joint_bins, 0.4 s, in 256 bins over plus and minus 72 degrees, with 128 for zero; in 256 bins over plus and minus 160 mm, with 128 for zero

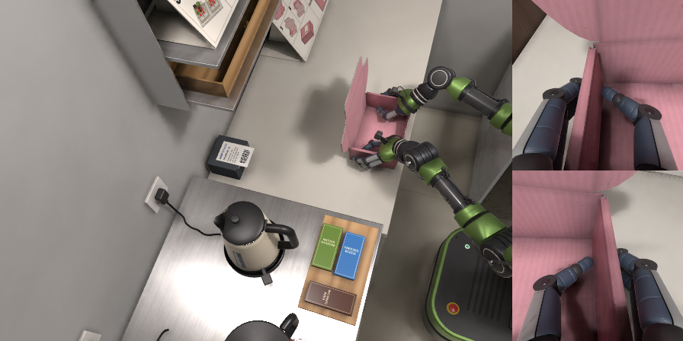R joints 22 3 90 47 -74 37, 617 -332 19, 76 -12 -64, 3 -97 23, 9, tips 0 -15 142, 12 13 146, -12 9 144. L joints -40 15 73 -7 -35 113, 627 -108 26, 79 20 -57, 9 -97 -22, 7, tips 0 14 142, 12 -11 148, -12 -8 147. Torso joints 624. Base. Camera 471 605 1386, 30 -36 -88, -91 -38 -16

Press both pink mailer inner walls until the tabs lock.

128 130 131 127 122 138 20 128 125 130 128 133 129 128 134 129 128 128 128 128 128 128 0 128 122 126 128 132 125 128 132 125 128 128 128 128
